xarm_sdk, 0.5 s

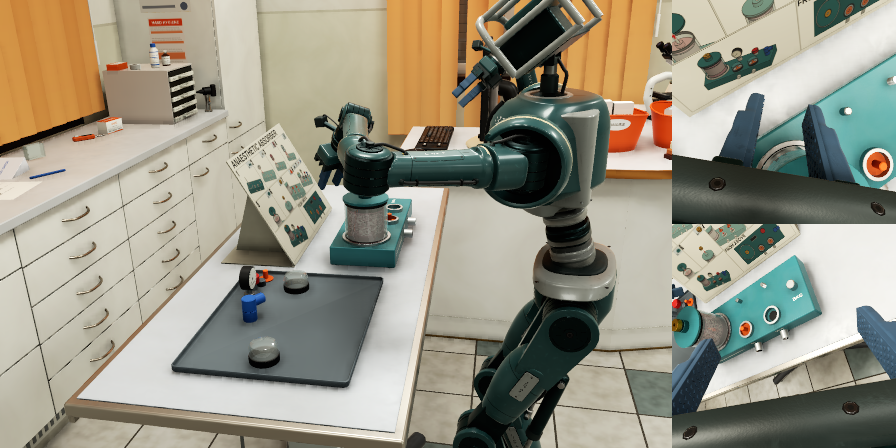R 286 -315 333, 67 32 -67, 4 -92 -39, 110. L 522 78 188, 46 -30 -84, -54 -84 0, 32. Base. Camera -91 1487 659, 37 -86 -35, -93 -38 -4
right.set_servo_cartesian([286.4, -314.9, 332.9, -149.8, -38.8, -17.4])
right.set_gripper_position(850)
left.set_servo_cartesian([522.3, 78.4, 187.5, 179.9, -33.3, -32.6])
left.set_gripper_position(250)
base.move(0.0, 0.0, 0.0)

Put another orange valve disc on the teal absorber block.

right.set_servo_cartesian([286.6, -315.1, 332.7, -149.9, -38.7, -17.4])
left.set_servo_cartesian([568.2, 179.0, 142.3, 180.3, -30.8, -53.1])
